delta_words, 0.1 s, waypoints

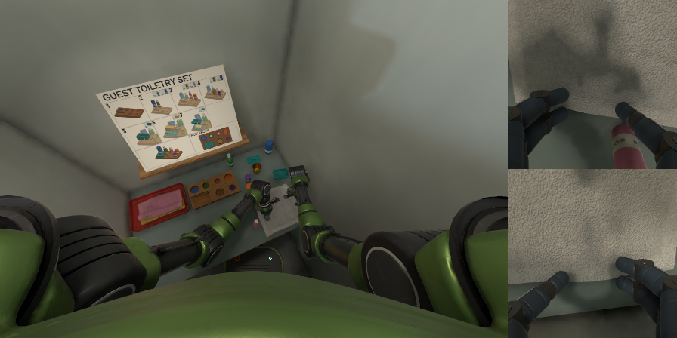R 235 962 344, -3 100 7, -40 -7 91, 49, tips 0 -34 146, 12 33 147, -12 32 147. L 51 962 271, -4 99 9, 39 10 -91, 49, tips 0 33 146, 12 -33 146, -12 -33 147. Base. Head 0 60. Camera 1810, 0 87 50, 100 0 0

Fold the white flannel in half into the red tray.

R down 10 tipnear 2 tipright 1 open 1t500500500i500500500m500500500 L down 9 tipnear 2 tipright 1 close 1t500500500m500500500 E501500
